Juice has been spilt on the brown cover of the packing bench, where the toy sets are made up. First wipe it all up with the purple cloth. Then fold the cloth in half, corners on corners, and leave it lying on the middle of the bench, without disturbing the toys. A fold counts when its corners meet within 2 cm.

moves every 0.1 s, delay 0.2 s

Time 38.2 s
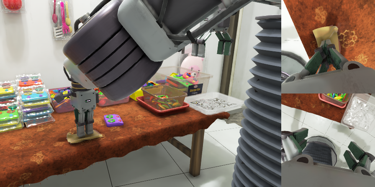C517 R562517440500600500587500549112e661470452 L454578416499600500441500581000e493502325

L500482500
L499477502
L495473508
L489472514
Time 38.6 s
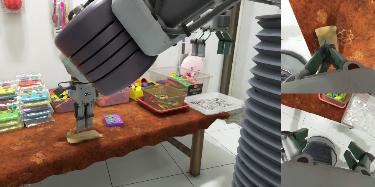C517 R562517440500600500587500549112e661469452 L454571416499600500441500581000e490499324

L484474521
L481479526
L482485524
L484491521
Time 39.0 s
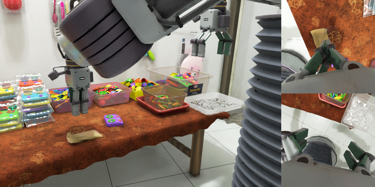C517 R562517440500600500587500549112e661469452 L447561425500600500441500581000e491493335

L486494519
L489494515
L495496507
hold
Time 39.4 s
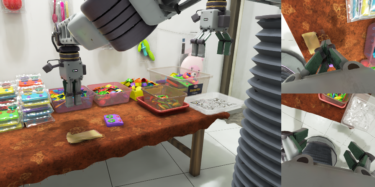C517 R562517440500600500587500549112e661469452 L441559433500600500441500581000e494487347

hold
hold
hold
L502497499
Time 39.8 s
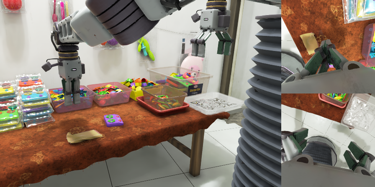C517 R562517440500600500587500549112e661469452 L440559434500600500441500581000e495485351

hold
hold
L507503488
L513509478
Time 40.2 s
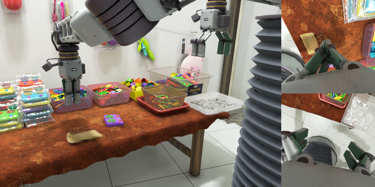C517 R562517440500600500587500549112e661469452 L440558434500600500441500581000e495485350

L514515471
L514519471e493517466
L510526473500500499500
L504530479
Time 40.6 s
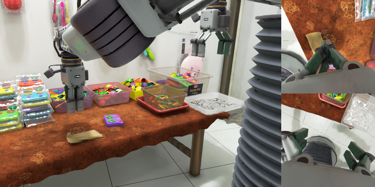C517 R562517440500600500587500549112e661469452 L446565423499600500441499581000e491494334

L499529485
L496521489
L494512492
L492506493
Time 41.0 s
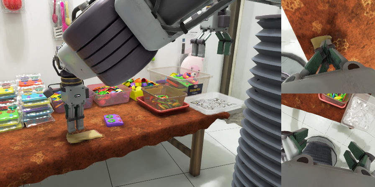C517 R562517440500600500587500549112e661469452 L446577416500600500441500581000e492498329

L492504494
L495503496
L497502496
L500500496
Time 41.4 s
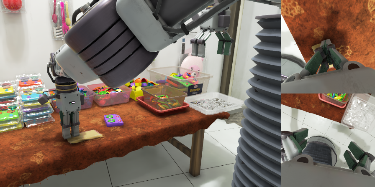C517 R562517440500600500587500549112e661469452 L443580414500600500441500581000e492498329

L501500495
L502500494
L502500494
L503500494
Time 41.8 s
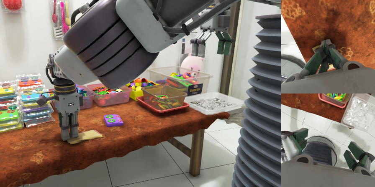C517 R562517440500600500587500549112e661469452 L442581412500600500441500581000e492499328

L503499495
L502498496
L502496498
L501493499
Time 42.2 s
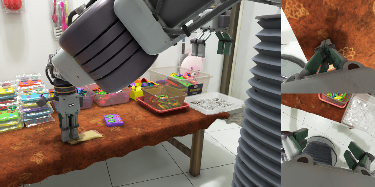C517 R562517440500600500587500549112e661469452 L443581411500600500441500581000e491499325

L501491499
L501490499
L501489500
L502486501
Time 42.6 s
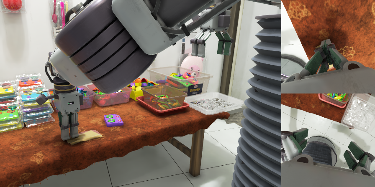C517 R562517440500600500587500549112e661469452 L443578410500600500441500581000e491499324

L502486501
hold
hold
L501498500
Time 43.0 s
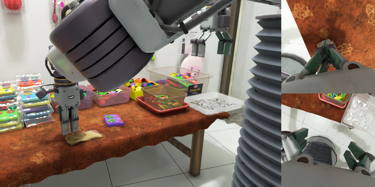C517 R562517440500600500587500549112e661469452 L443574411500600500441500581000e490498323

hold
hold
L505484502500500500540
L509470505500500500540
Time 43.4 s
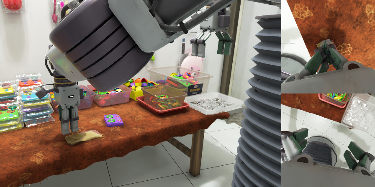C517 R562517440500600500587500549112e661469452 L443574411500600500441500581000e490498323

L511465508500500500540e494492501
L513467510500500500540e495492504
L515470511500500500540
L517470513500500500540
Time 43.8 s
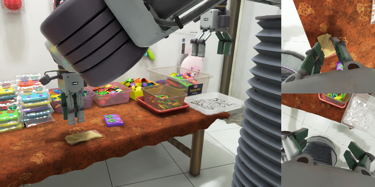C517 R562517440500600500587500549112e661470452 L448561414500600500441500581056e487495322

L519470515500500500540
L519471515500500500524
L513481510
L505493503
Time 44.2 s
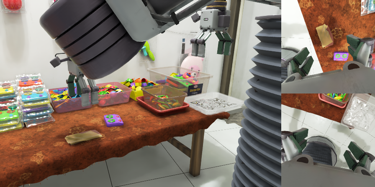C517 R562517440500600500587500549112e661470452 L455549421500600501441499581112e487494325

hold
hold
hold
hold
